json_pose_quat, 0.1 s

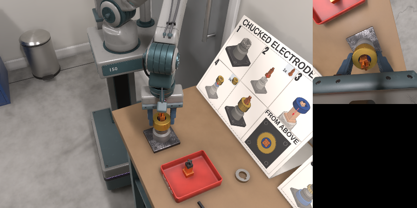R 601 0 86, 0 0 -100, -24 -97 0, 52. Base. Camera 1122 -184 712, -67 22 -71, 31 95 -1
{"arm": {"position": [0.601, 0.000, 0.086], "rotation": [0.000, -0.993, 0.120, 0.001], "gripper": 0.052}, "base": [0.000, 0.000, 0.000]}

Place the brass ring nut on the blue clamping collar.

{"arm": {"position": [0.600, -0.001, 0.086], "gripper": 0.067}}
